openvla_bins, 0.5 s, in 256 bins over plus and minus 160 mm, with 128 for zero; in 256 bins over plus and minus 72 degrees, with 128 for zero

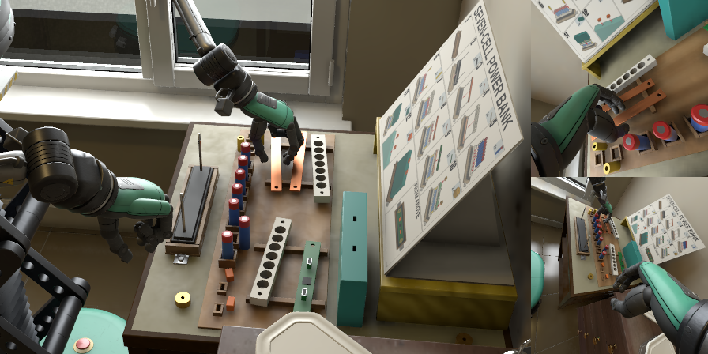R -168 91 1011, 0 80 60, 69 -44 58, 18, tips 15 30 124, 24 63 125, 7 63 125, -10 40 66, -22 39 60. L 20 -40 1502, 3 79 61, -100 2 2, 28, tips 15 -26 124, 24 -68 126, 7 -68 125, -10 -41 66, -21 -39 59. Base. Camera 1714, 0 -79 -61

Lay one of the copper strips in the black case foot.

128 128 128 128 128 128 47 128 128 128 128 128 128 128 128 128 128 128 128 128 128 128 128 130 130 128 128 128 64 127 125 128 128 131 128 128 129 128 128 128 128 128 128 128 128 128 128
